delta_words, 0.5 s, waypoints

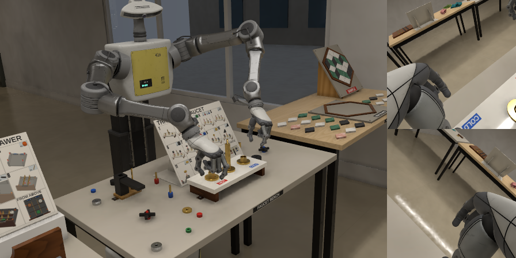R 32 554 1222, 0 100 0, 85 0 -53, 38, tips 13 14 127, 16 88 129, 6 47 80, -11 43 71. L 231 559 1541, -21 97 -12, -50 0 86, 38, tips 13 -14 127, 16 -88 128, 7 -47 80, -11 -43 71. Base. Camera 717, -2 30 95, 100 6 0

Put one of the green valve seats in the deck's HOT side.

R left 105 down 102 near 76 ccw 9t500500500i500500500m500500500r500500500 L left 1 tipaway 0 close 1t500500499i500500500m500500500r500500500 B500500500
